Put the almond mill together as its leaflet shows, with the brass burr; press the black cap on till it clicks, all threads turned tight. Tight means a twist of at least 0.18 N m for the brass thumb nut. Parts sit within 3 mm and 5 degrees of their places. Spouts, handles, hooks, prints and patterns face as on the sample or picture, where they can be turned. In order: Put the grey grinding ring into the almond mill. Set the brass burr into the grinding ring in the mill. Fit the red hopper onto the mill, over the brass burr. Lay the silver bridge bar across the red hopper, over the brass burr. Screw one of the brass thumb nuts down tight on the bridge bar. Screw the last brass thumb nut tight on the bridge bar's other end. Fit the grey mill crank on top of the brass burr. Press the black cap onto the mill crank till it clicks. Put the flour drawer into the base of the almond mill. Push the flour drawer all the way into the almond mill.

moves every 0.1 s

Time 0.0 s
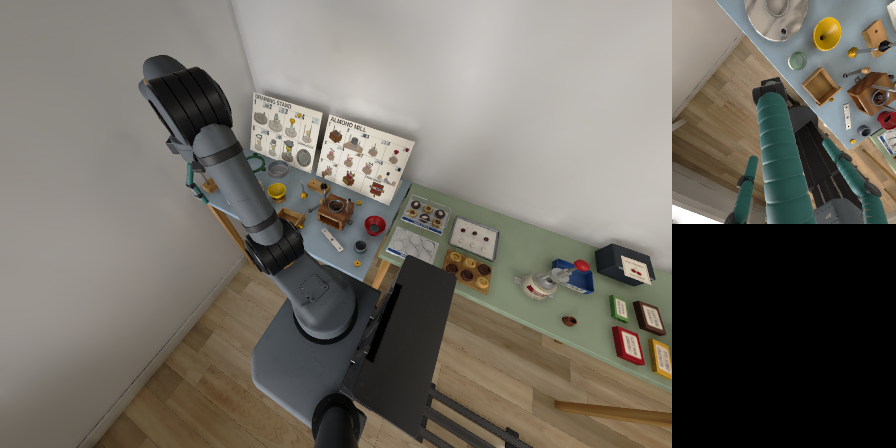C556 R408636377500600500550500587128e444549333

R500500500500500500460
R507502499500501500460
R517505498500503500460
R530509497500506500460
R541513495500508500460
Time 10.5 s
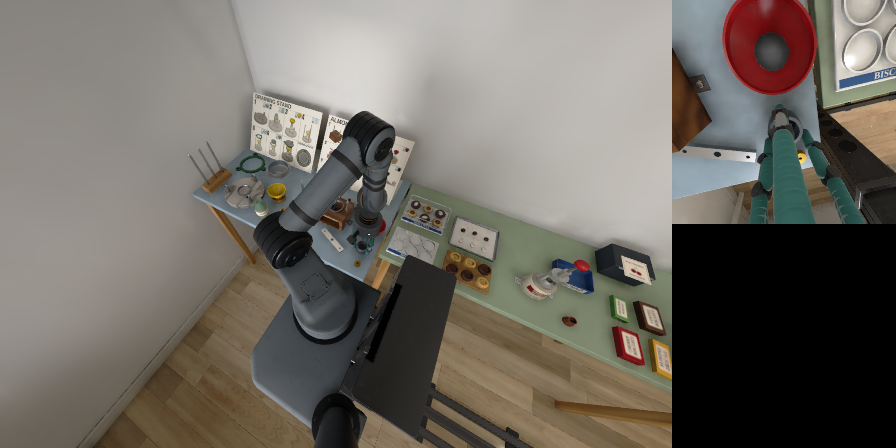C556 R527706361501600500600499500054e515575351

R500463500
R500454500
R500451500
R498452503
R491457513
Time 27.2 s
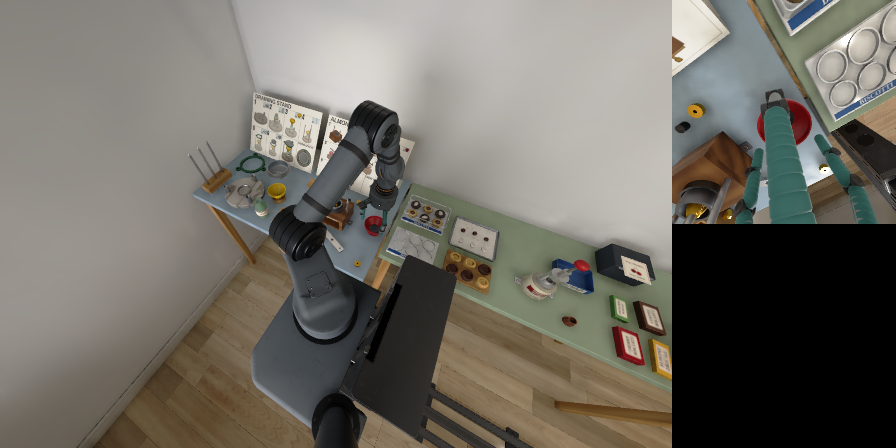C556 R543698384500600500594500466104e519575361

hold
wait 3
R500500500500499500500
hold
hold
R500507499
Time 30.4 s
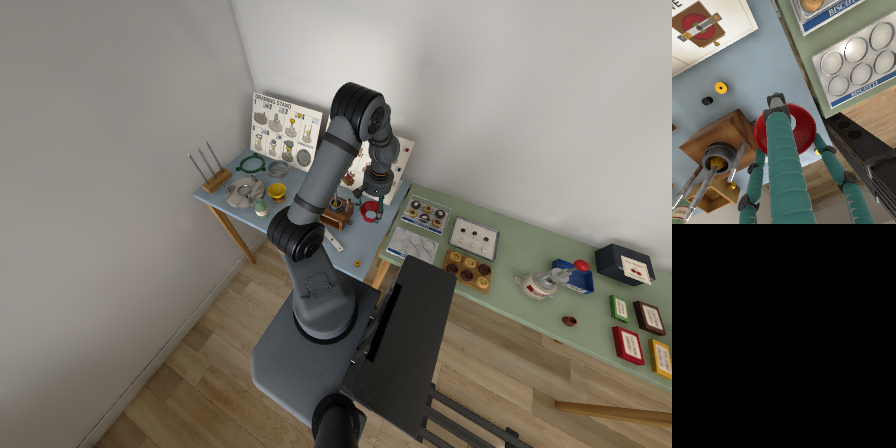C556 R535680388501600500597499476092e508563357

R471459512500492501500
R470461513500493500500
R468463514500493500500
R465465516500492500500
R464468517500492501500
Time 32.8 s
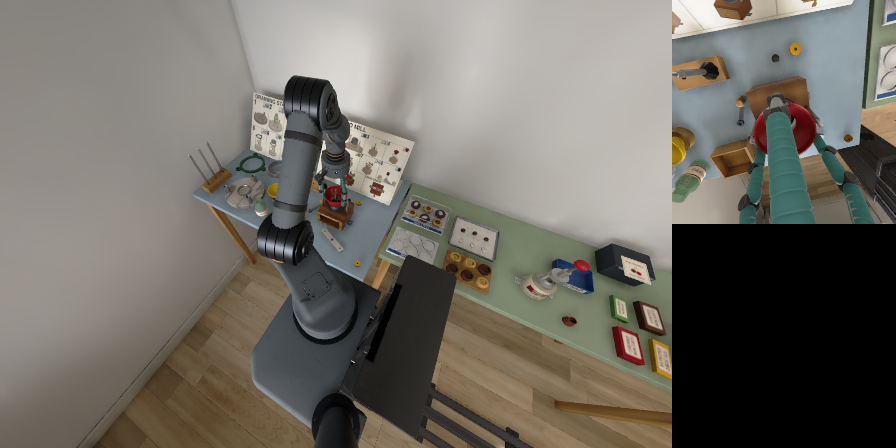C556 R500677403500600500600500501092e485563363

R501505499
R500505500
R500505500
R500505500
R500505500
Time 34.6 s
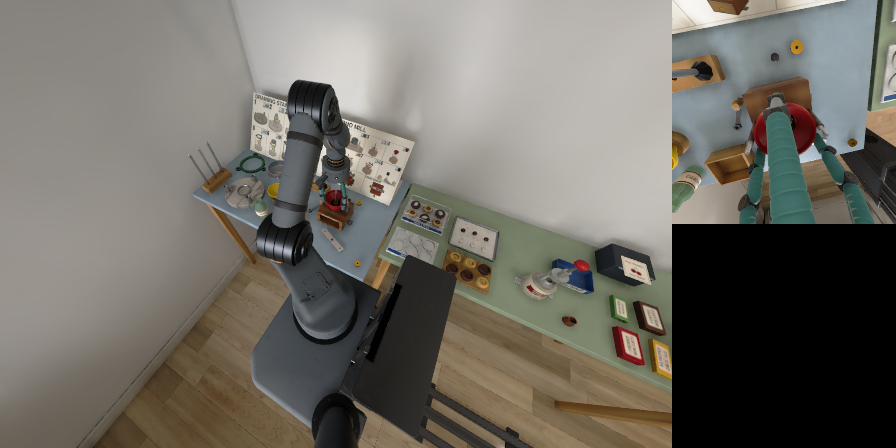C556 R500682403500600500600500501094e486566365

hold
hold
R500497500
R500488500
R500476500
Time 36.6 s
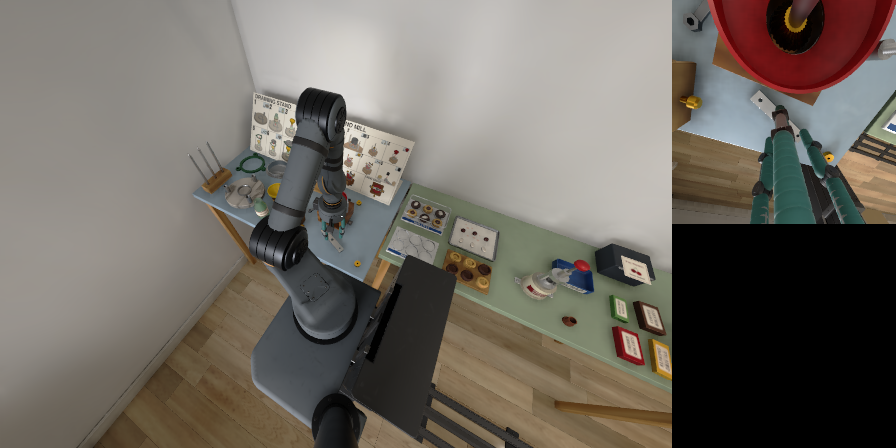C556 R497701372500600500580500560052e491568362

R500517500
R500507500
hold
R500500500
hold
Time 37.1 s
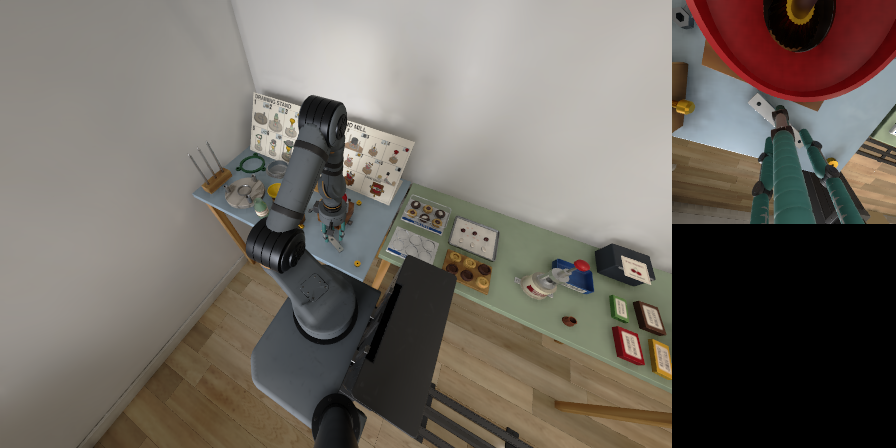C556 R497704372500600500580500560052e492573363

hold
hold
hold
R500507501
R500513501
R500514501
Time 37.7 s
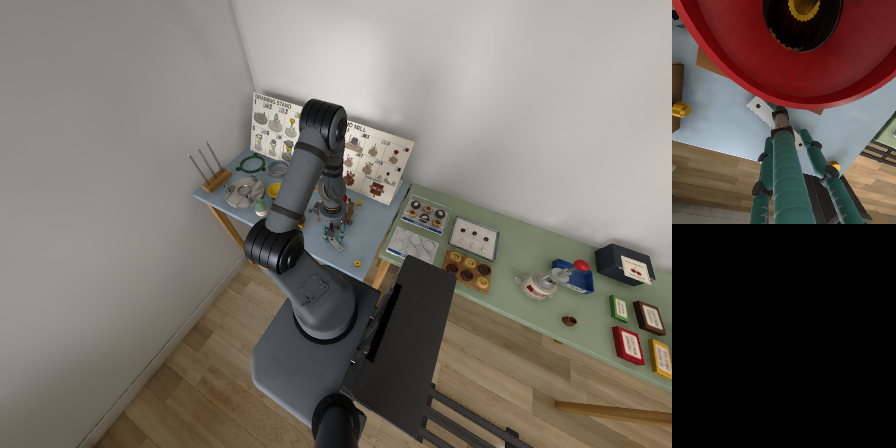C556 R497707372500600500580500560052e492576364

R500511500
R500506499
hold
hold
R500500501500500500475
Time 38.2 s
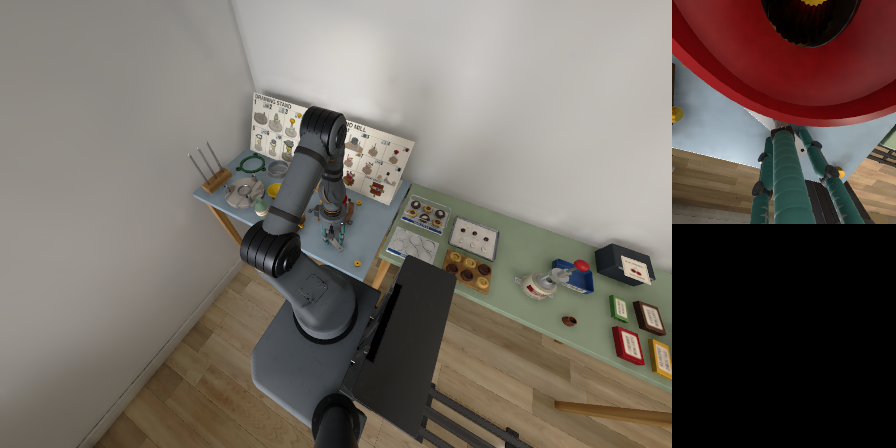C556 R497710372500600500580499560052e492579364

hold
R500500500
hold
hold
hold
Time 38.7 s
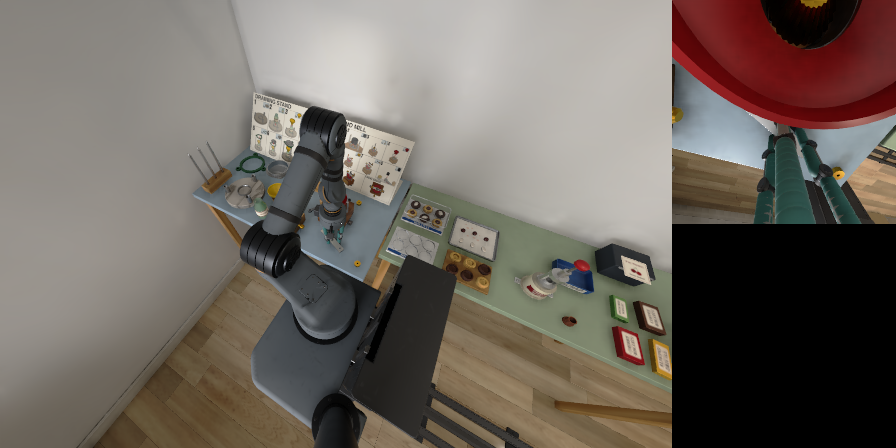C556 R497710372500600500580500560037e492579364

hold
hold
hold
hold
R500489500
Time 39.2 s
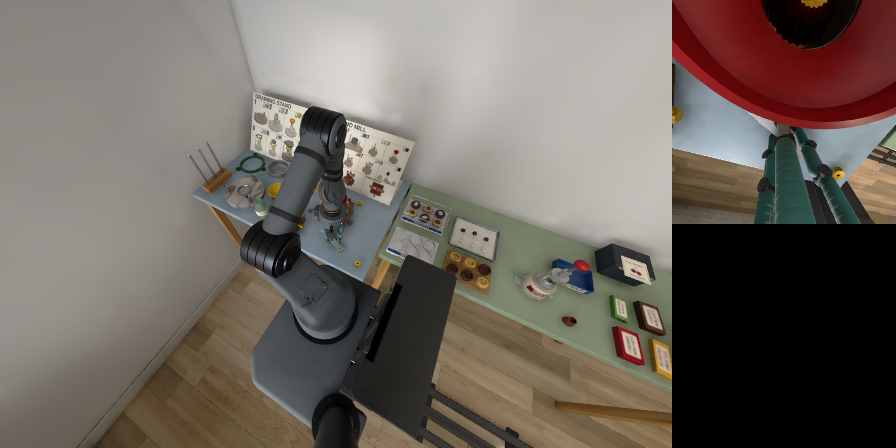C556 R497710372500600500580500560035e492579364

R500477500
R500465500
R500456500
R500451500500499500500e492458480
R500449502500498500500
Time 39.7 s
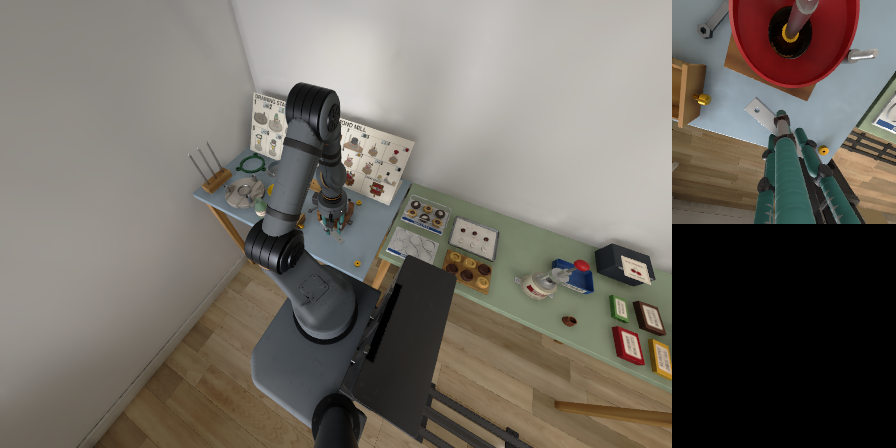C556 R497690373501600501580498560035e487561355

R502452512499494500500
R503455523499489500500
R504461533499485500500
R505467541500483501500
R506473545500483501500
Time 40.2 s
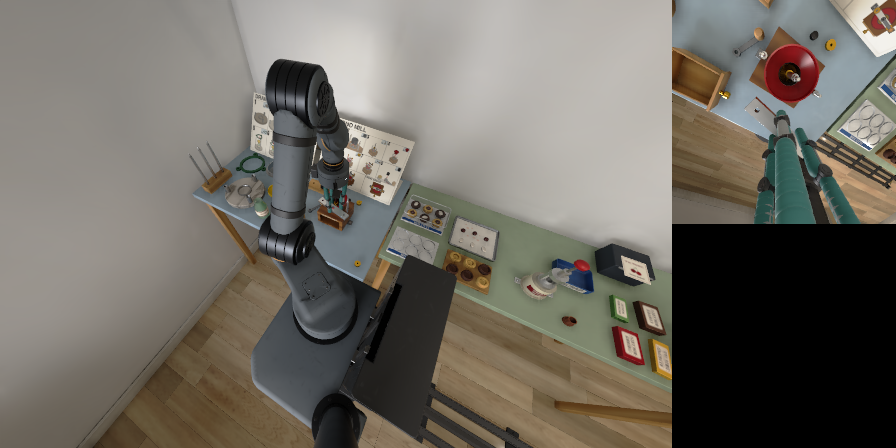C556 R498667386501600500565499576035e483551348

R505477546500484500500
R504484541501488500500
R504492534501492500500
R503503519501495500500
R501511507
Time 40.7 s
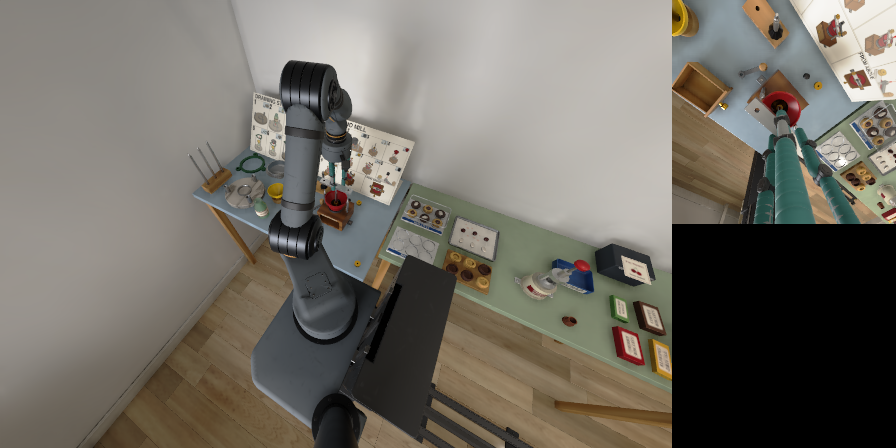C556 R501660404501600500549500587035e486555357

R500508501
hold
R500500500
hold
R500500500
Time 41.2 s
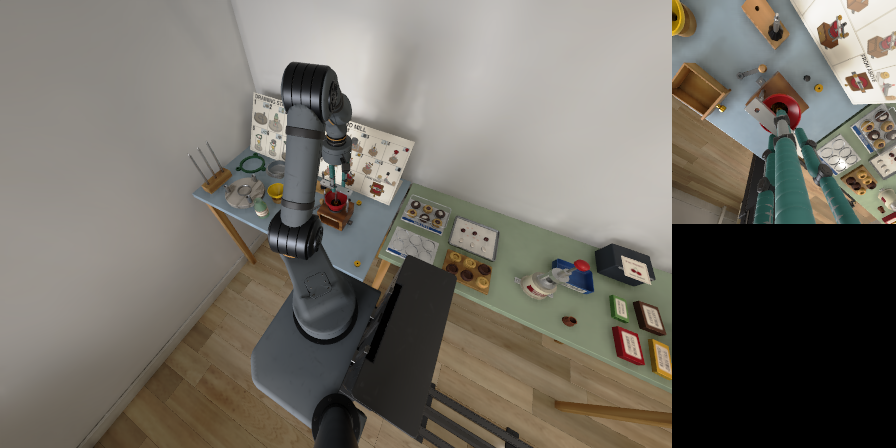C556 R501663405501600501549499587035e486555358

hold
hold
R500501500
R500503500500501500500
R500505500
R500505500
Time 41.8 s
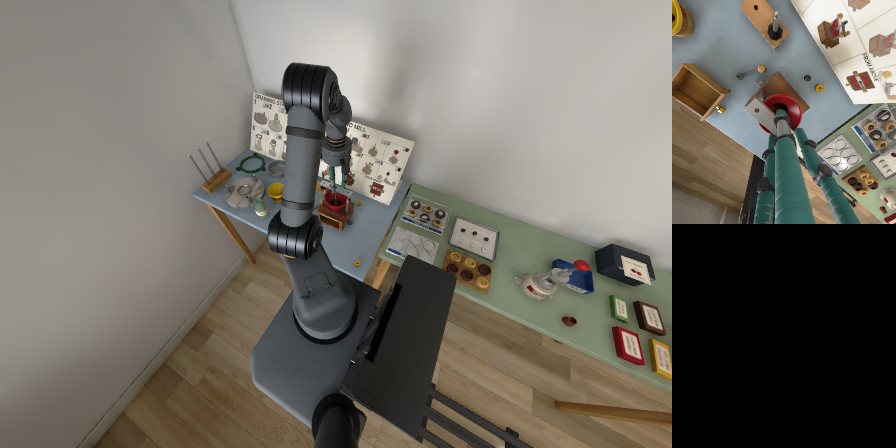C556 R501664405501600501549499587035e486556359

R500505501
R500505500
R500505500
R500505500
R500505500
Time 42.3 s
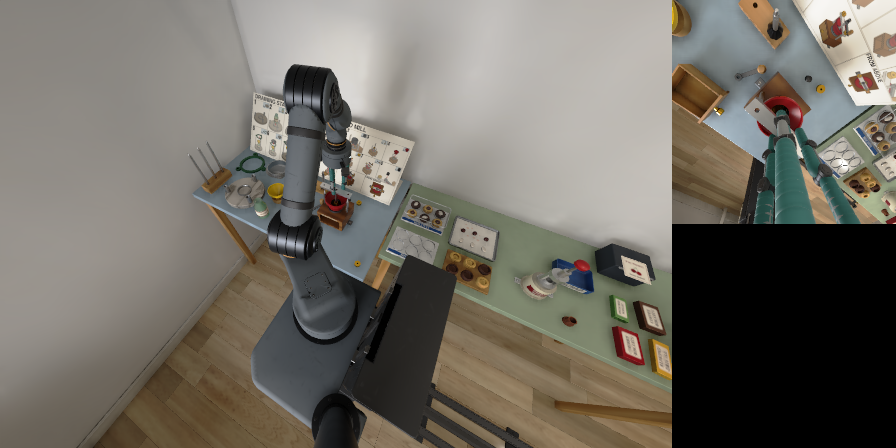C556 R501667405501600501549499587035e487557360

R500505500
R500505500
R500505500
R500505500
R500505500
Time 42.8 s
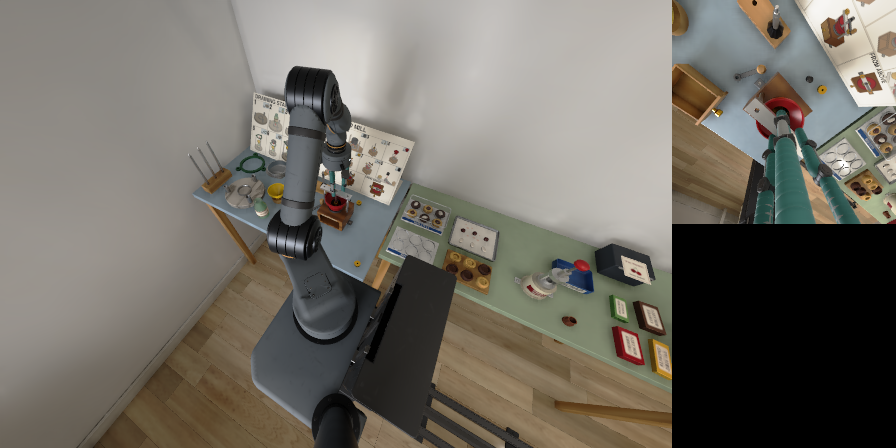C556 R501669405501600501549499587035e487558362

R500500500
hold
hold
hold
hold
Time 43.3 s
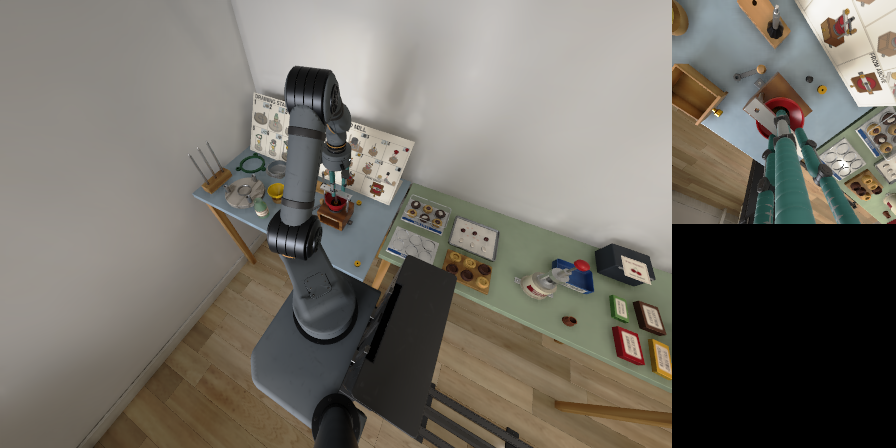C556 R501669405501600501549499587035e487558361

hold
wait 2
R500501499499501501500
R500503499
R500505500500500500500
R500500500500500500500
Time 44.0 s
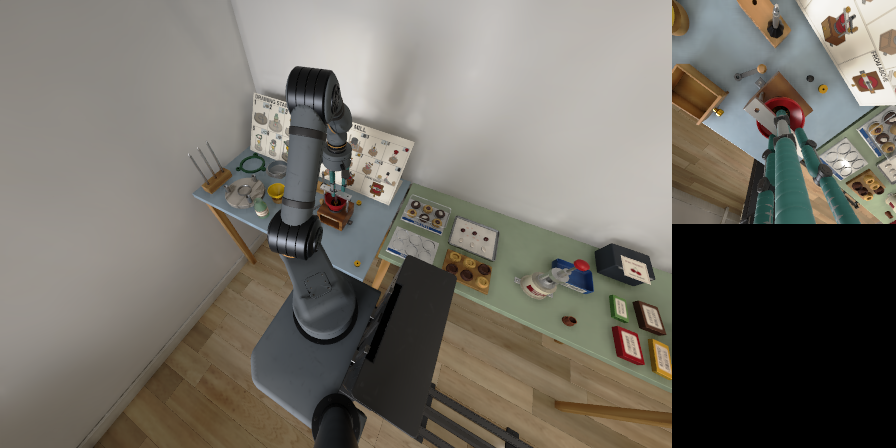C556 R500669405500600500550500587035e487558362

R500500500
hold
hold
hold
hold
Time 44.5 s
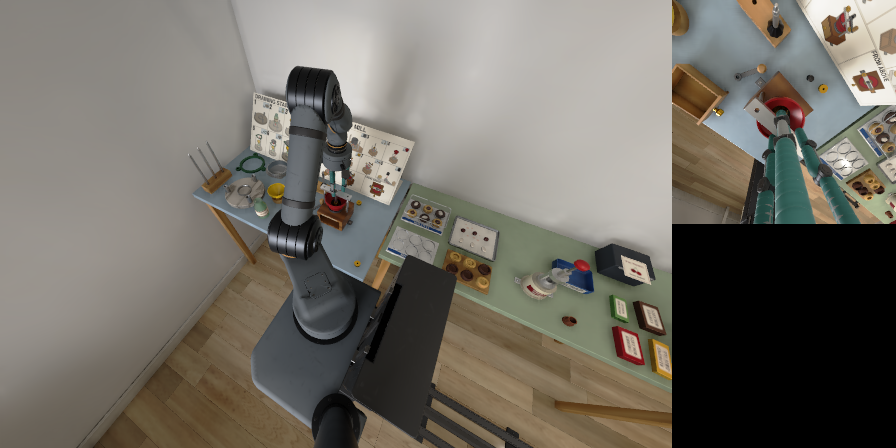C556 R501669405500600500550500587035e488558362

hold
hold
hold
R500500501501499499500
hold
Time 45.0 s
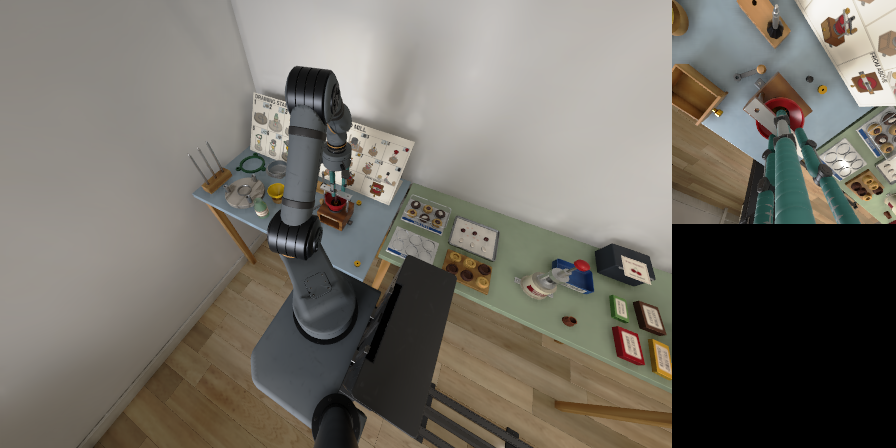C556 R501669405500600501549499587035e487558361

R500501501
R500503500500500499500
R500505500
R500506500
R500505500
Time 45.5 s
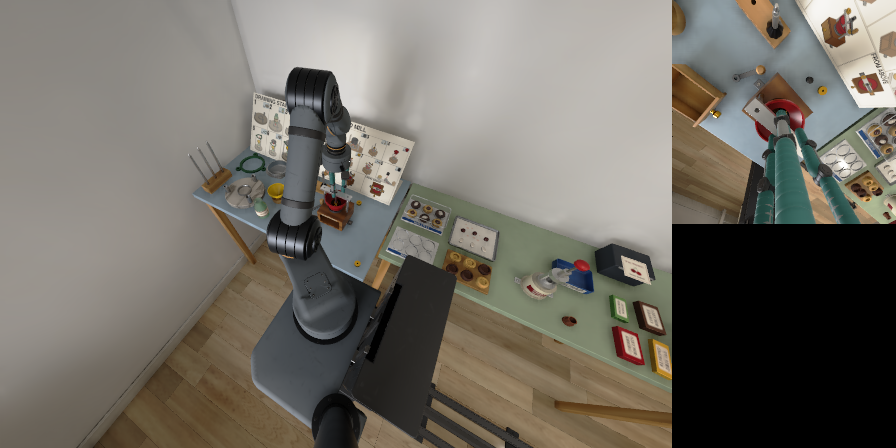C556 R501671405501600501549499587035e487559362

R500500500
hold
hold
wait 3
R500500499
hold
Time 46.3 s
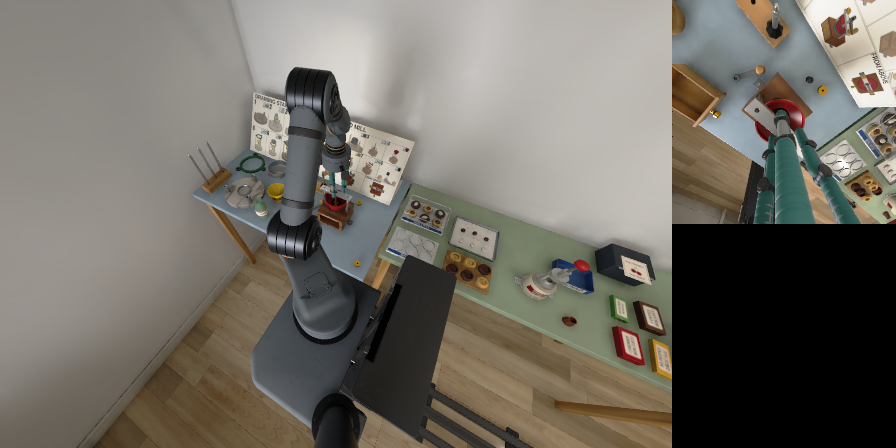C556 R501671405501600501549499587035e487559362

R500501498500500501500
R500503499
R500504500
R500504500
R500504500
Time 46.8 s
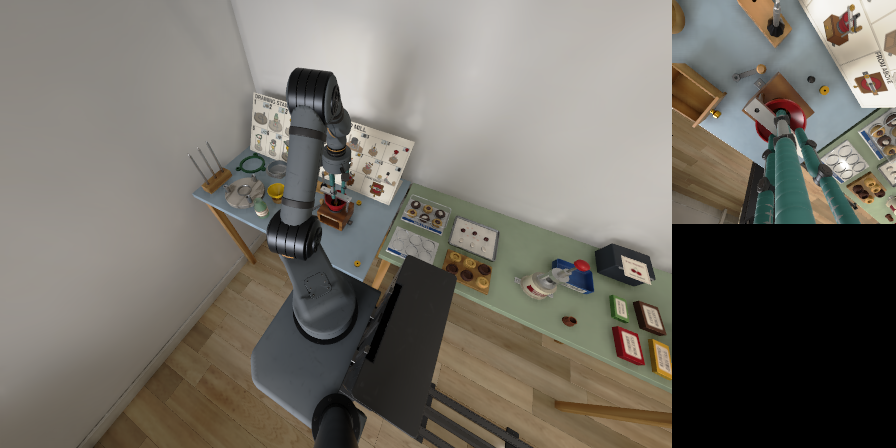C556 R501673405500600501549499587035e487559363

R500505500
R500505500
R500505500
R499504500
R499504500
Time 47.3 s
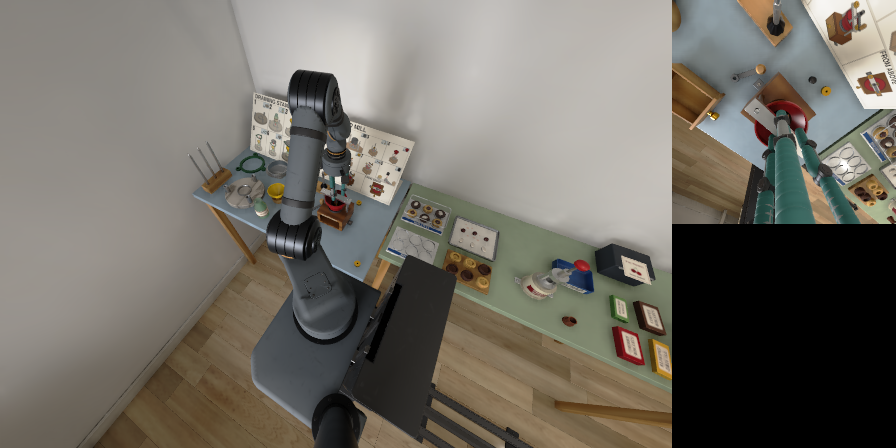C556 R500675405500600501549499587035e488561364

R500504501
hold
hold
R500501500
hold
R500500500
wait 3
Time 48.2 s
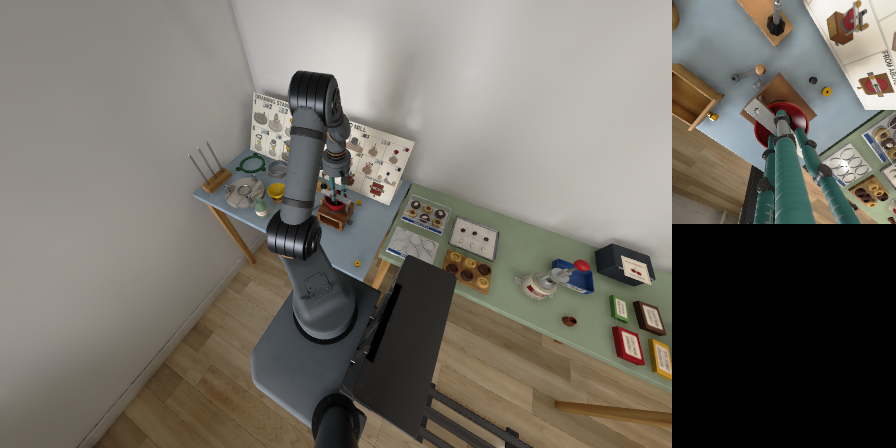C556 R500676405501600501549499587035e488561364

R500500500500500500510
hold
hold
hold
R500498500
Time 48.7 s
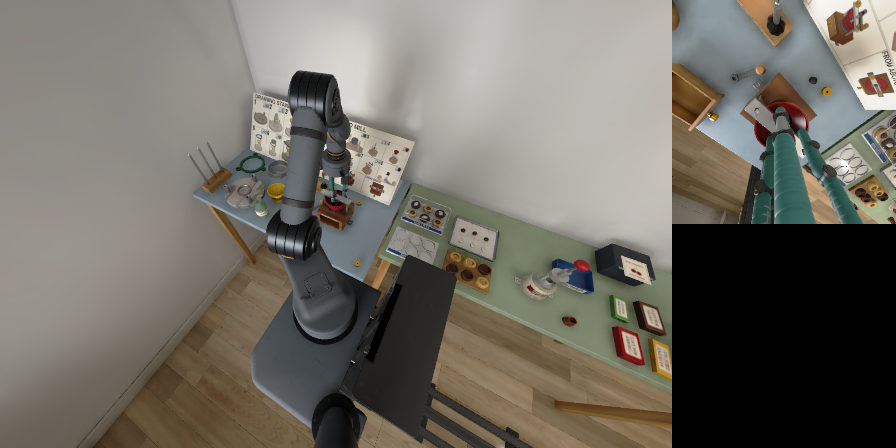C556 R500676405501600501549499587046e488561364

R500490500
R500480500
R500469500
R500463499500500500493
R502469494
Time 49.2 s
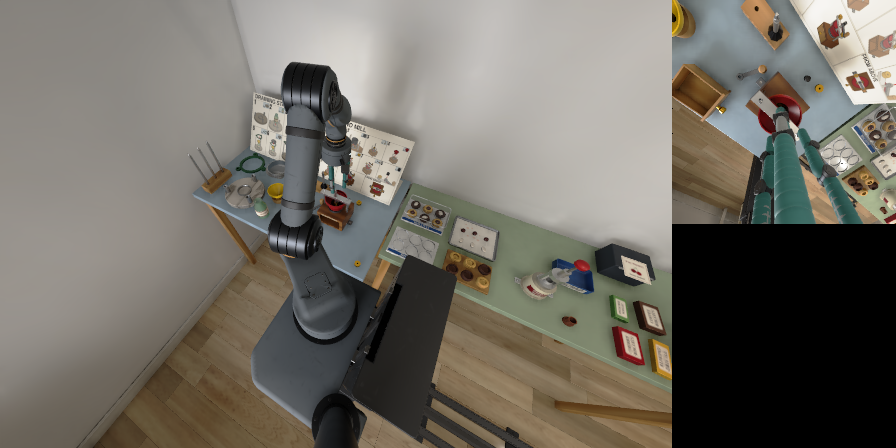C556 R500662404501600501549498587043e486555358

R505481488500499500500
R509496476
R512507464499498500500
R514515458499497500500
R515520457499497500500
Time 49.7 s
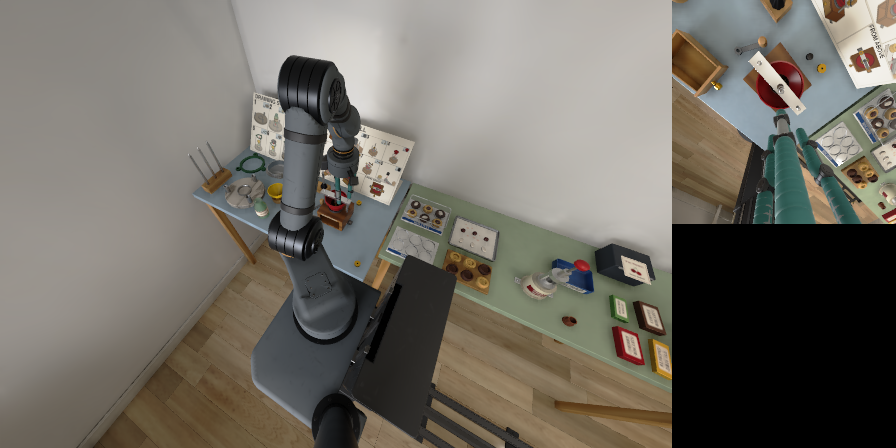C556 R506663388501600502546498589039e488550348

R514522457499497500500
R514523458499496500500
R514525459499496500500
R514527459499497500500e516507497
R514528460499497500500e515514495
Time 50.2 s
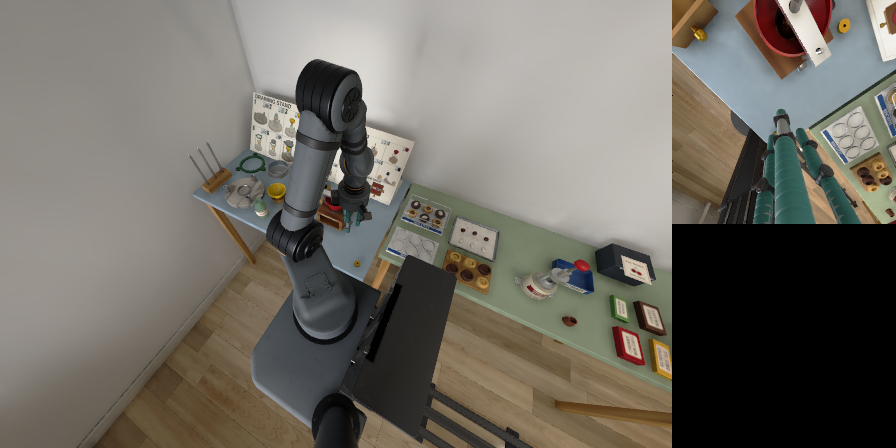C556 R513678364500600501540499592039e495550344

R512529461499496500500e518518494
R512531463499496500500e523520494
R512533465499497500500
R511535470500497499500
R509534476500498499500
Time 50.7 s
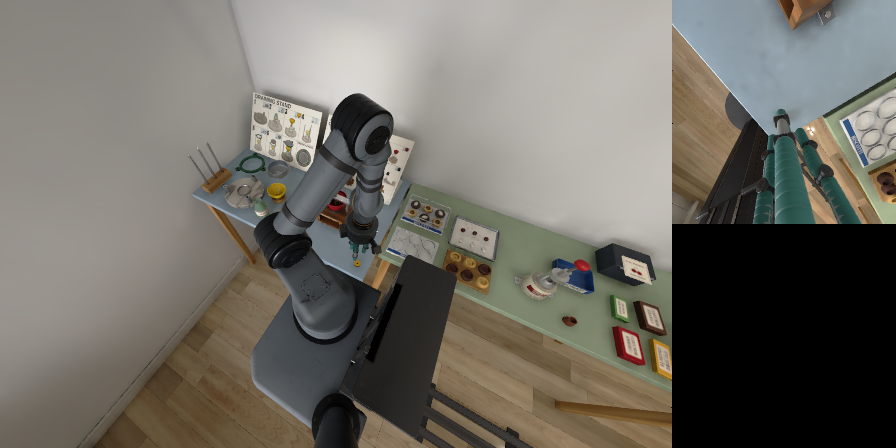C556 R520695345500600500534500594039e509562341

R505527485500498500500
R502519493
R503510499
Re473506485
Re472503485
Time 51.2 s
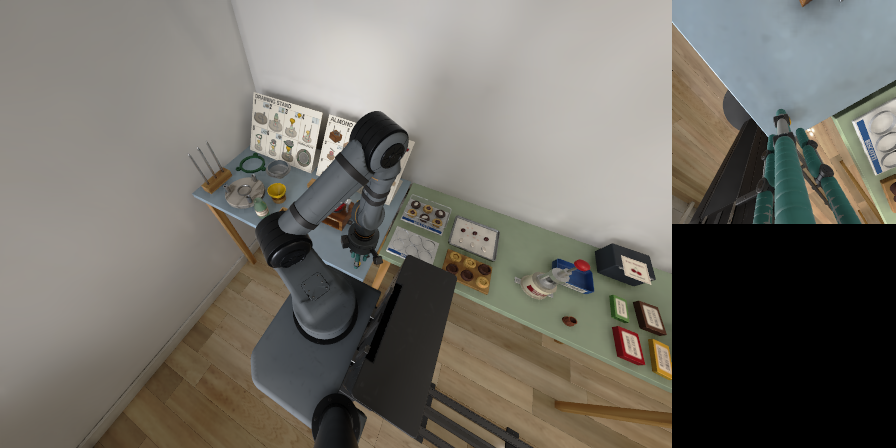C556 R521703342499600500533500594039e519570341

Re473503485
Re474503485
Re475503485
Re475503485
Re475503485
Re475503485
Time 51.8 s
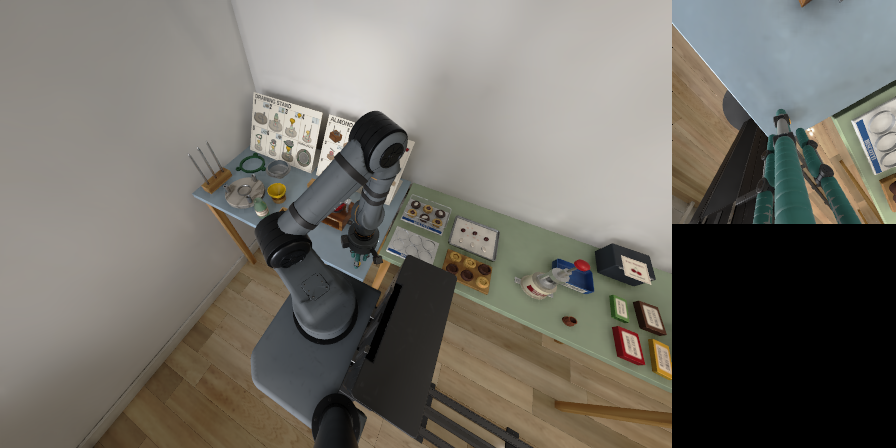C556 R521703342500600500533500594039e518570341

Re475503485
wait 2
R500509499
R500517499
R500518500
R500514500
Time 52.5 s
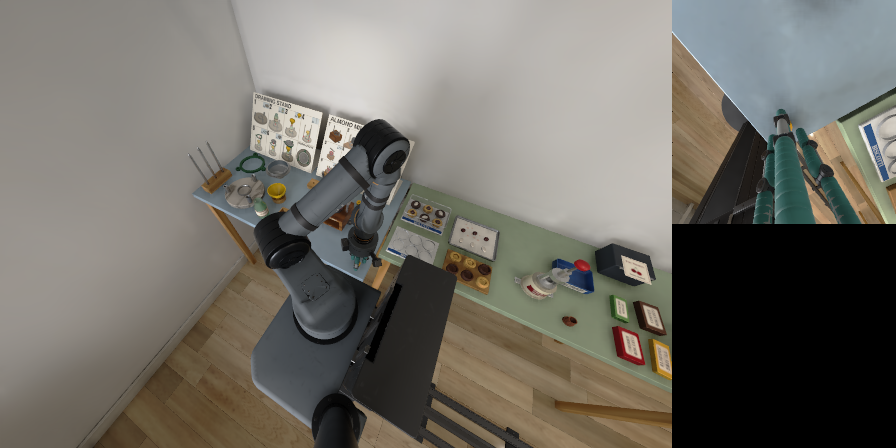C556 R521708342499600500533500594039e521576342

R500507500
hold
R500500499
R500500499500500499478
R500500500
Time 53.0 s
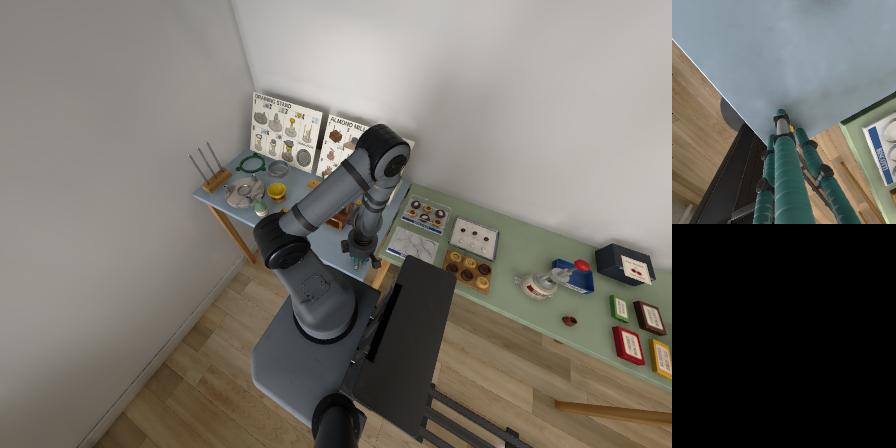C556 R521710342500600500533500594038e522578343

R500500500500500500500
hold
R500500500
hold
hold
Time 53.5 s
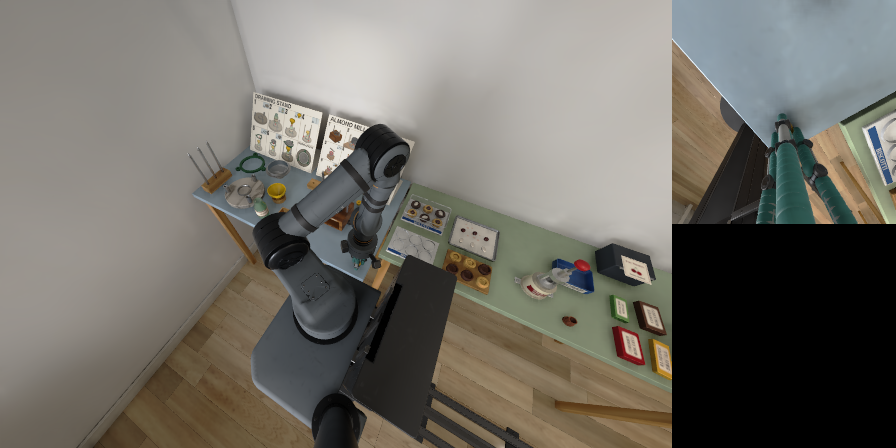C556 R521710342500600500533500594024e522578343

hold
R500500500500500500490
hold
hold
hold
hold
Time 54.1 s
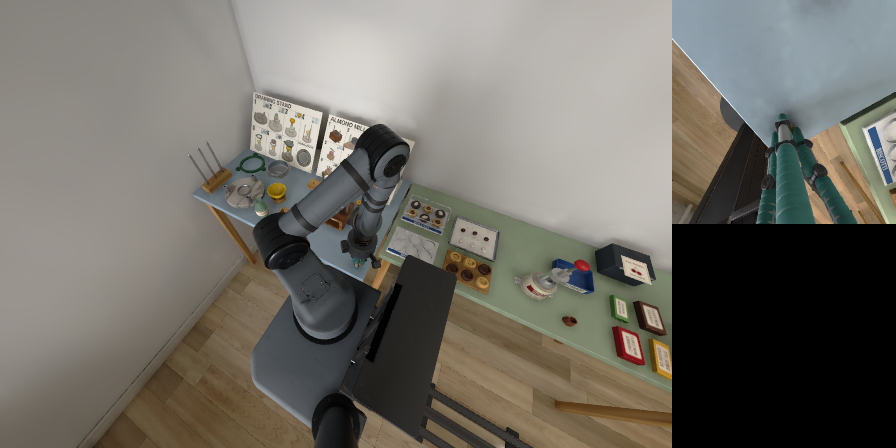C556 R521710342500600500533500594023e522578343

R500489500e488489492
R500477500
R500464500
R501456501
R502458500
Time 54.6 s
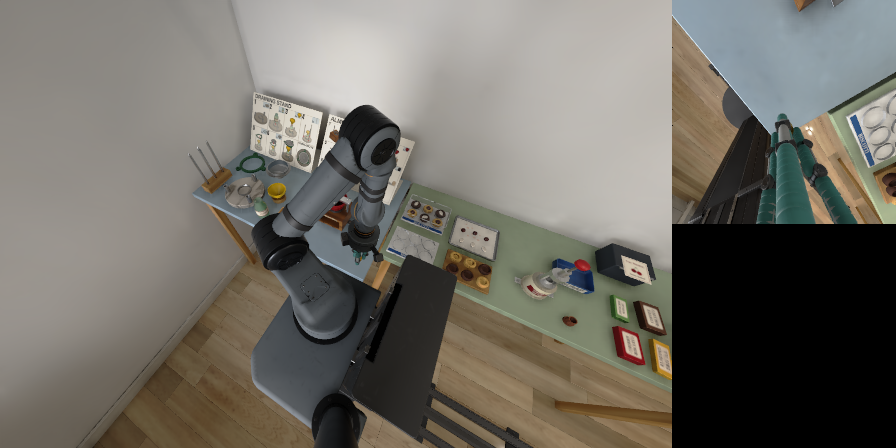C556 R521695342501600500533499594023e512563338

R500463500
R498465504500498501500e477472491
R496466518500494500500e469479494
R494468532500491501500e465487497
R491473542500488500500e471495505
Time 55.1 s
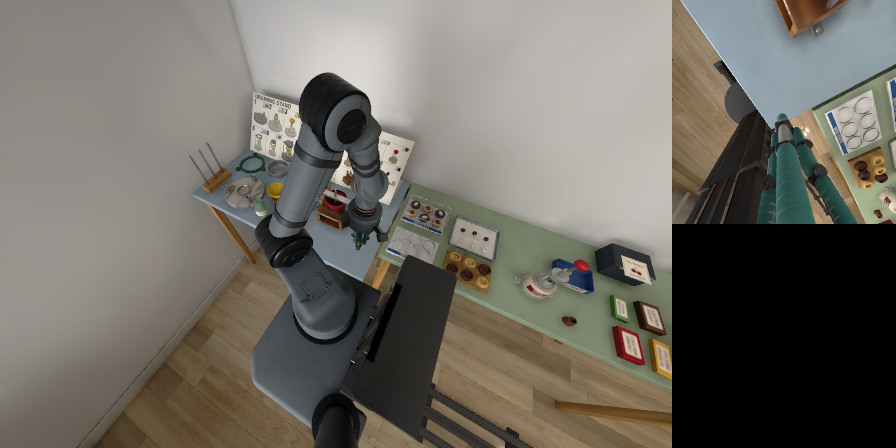C556 R519676349500600500526500597023e496551333

R489479548500486500500e481498513
R489484552500485500500
R490488553501485501500
R489491553501486501500
R489494552502486501500
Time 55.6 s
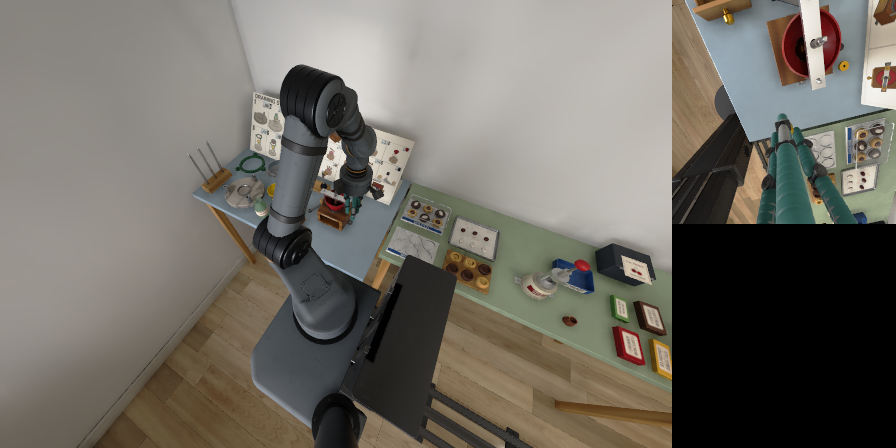C556 R514667377500600499499501600023e489552344

R489497551502487500500
R490500546501490500500
R493504534501493500500
R496507520501496501500
R498505509
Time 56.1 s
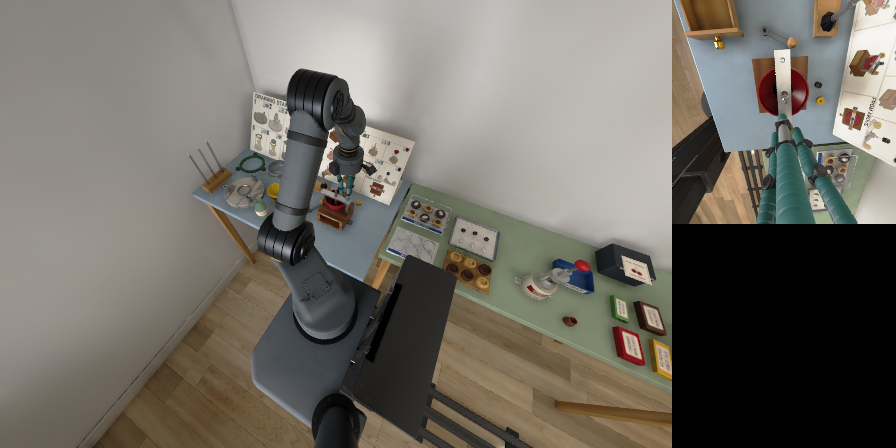C556 R510667397500600499482501598023e489558356

hold
hold
hold
hold
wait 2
R501500500
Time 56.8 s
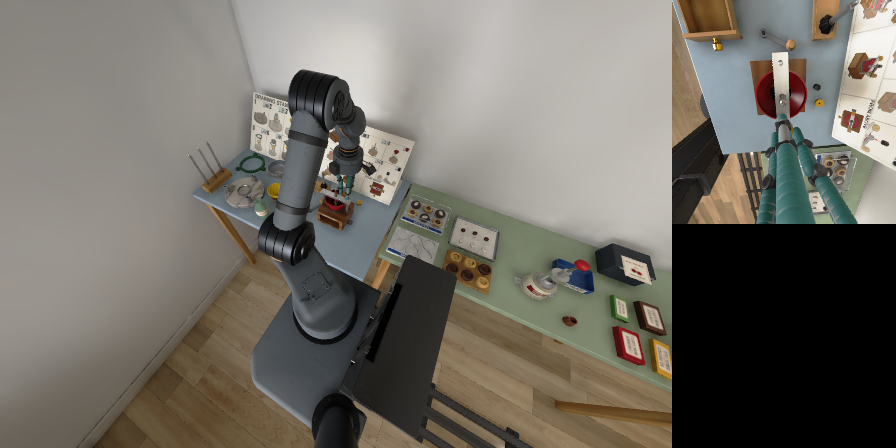C556 R510668398500600500482500598023e490558356

R502501499
R503503498501500499500
R503503497
R502502498
R502503498
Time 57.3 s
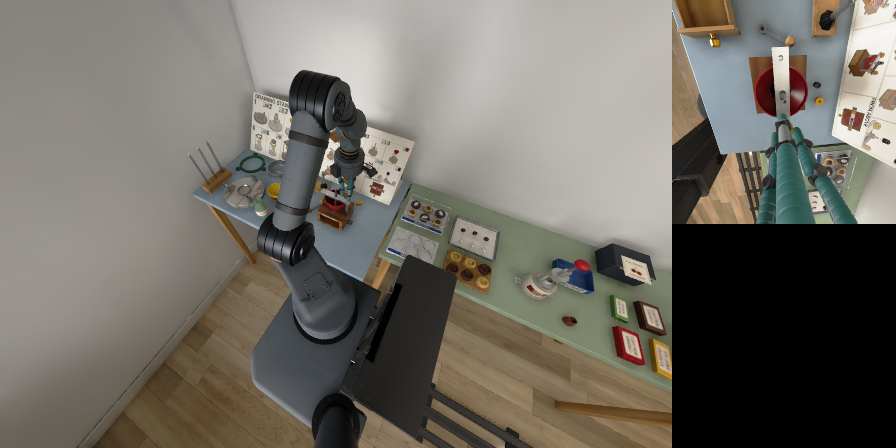C556 R511669397501600501482499598023e490558356

R503504498
R502504499
R500505500
R500505500
R500505500
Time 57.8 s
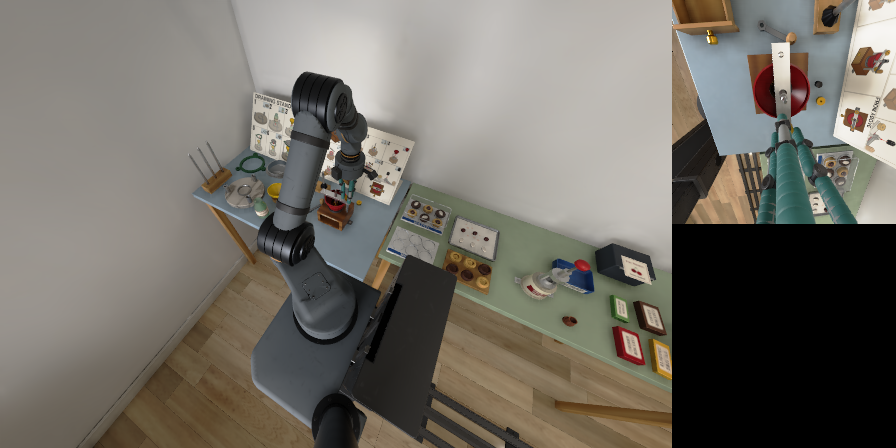C556 R512672396501600501482499598023e491559357

R500505500
R500504500
hold
hold
R500502500500515500500
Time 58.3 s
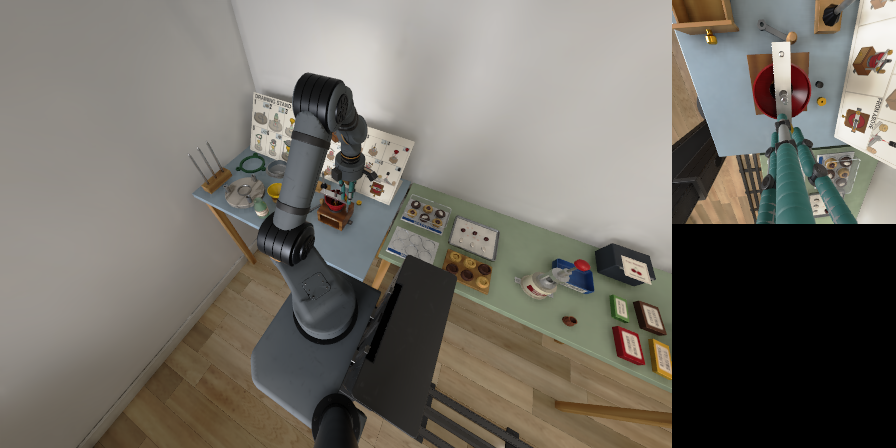C556 R512673396500600501485499599023e491560357

R500502500501532500500
R500502500501545500500
R500502500500554500500
R500502500500557501500
R500502500500558501500
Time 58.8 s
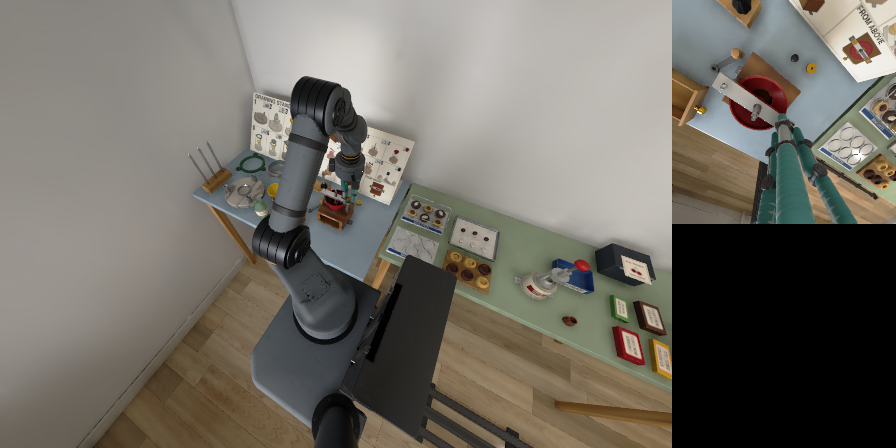C556 R512673396501600501570499571023e490561357

R500502500500558501500
R500502500501558500500
R501502500500558501500
R501502500501558501500
R501502500501558500500
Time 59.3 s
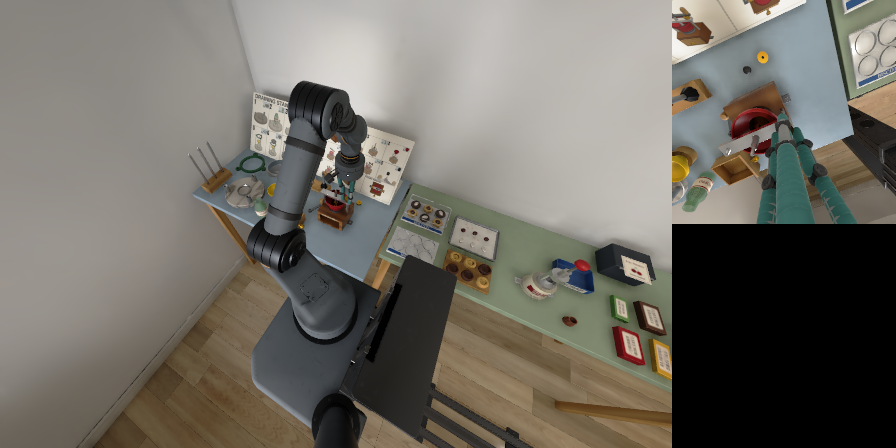C556 R512673397501600501598500481023e489563356

R501502500500558500500
R501502500500558501500
R501502499501558500500
R500502499501558500500
R500502499500558501500
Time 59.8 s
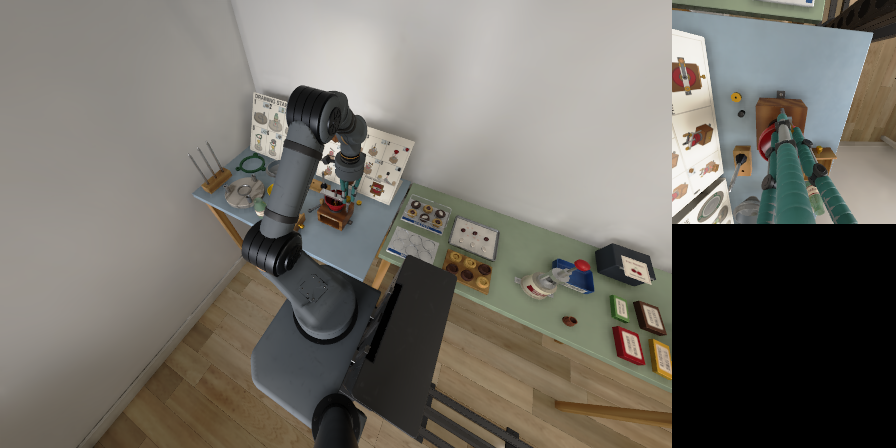C556 R512673397501600501518501402023e488564355

R500502499500558501500
R500502499501558500500
R500502499500558500500
R500502499500558501500
R500502499500558501500
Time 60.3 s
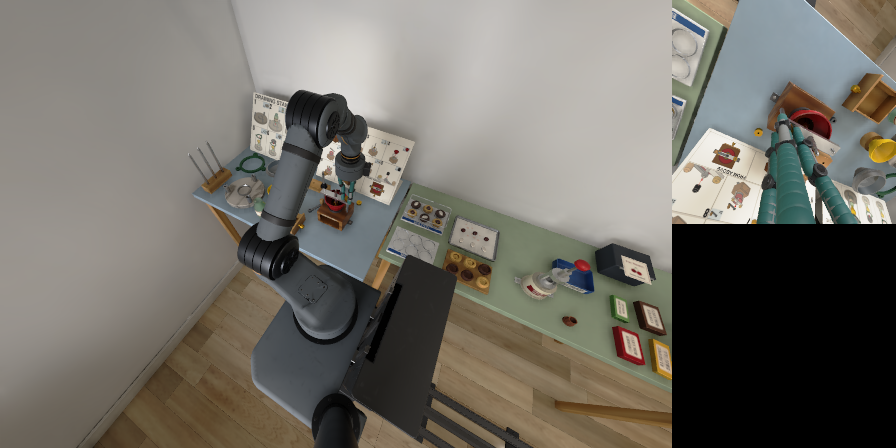C556 R512673397501600501421501438023e487566354

R500502499500558501500e498507496
R500502499501558501500
R499502499501557500500
R499502500500550500500
R499502500500537501510
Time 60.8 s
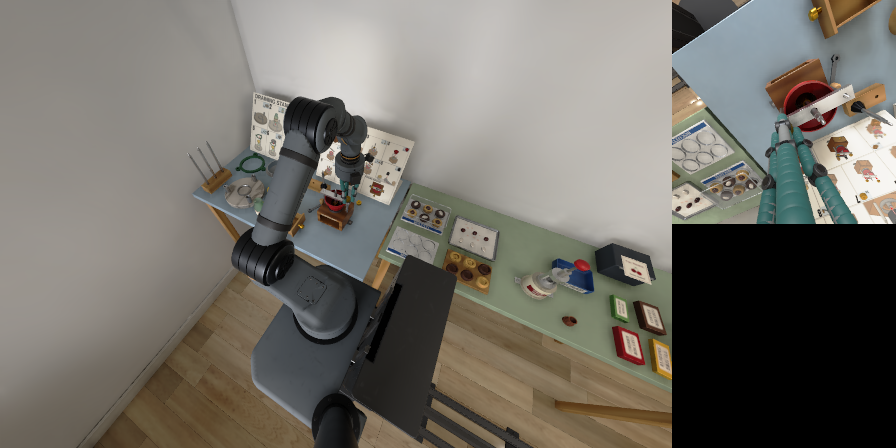C556 R512673397501600501405500532023e486568353

R500502500500507500509
R500502500500476500500
R500500500500456500500
R500499500500446500500
R500500500500443500500
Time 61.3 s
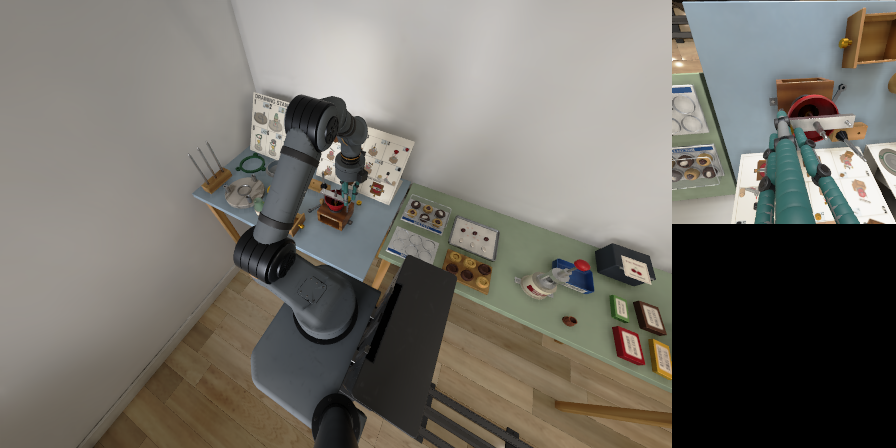C556 R511673396500600501404500471032e487568353

R500500500500442500500
R500500500500442499500
R500500500500442499500
R500500500500442500500
R500500500500442500500
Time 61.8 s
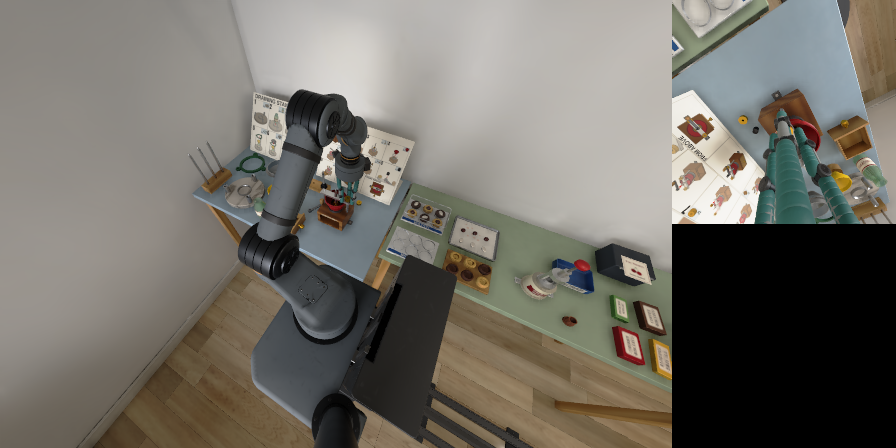C556 R512673396500600501483501402032e488566354

R501500500500442500500
R500500500499442500500
R500500500500442500500
R500500500500442500500
R500500500500443499500
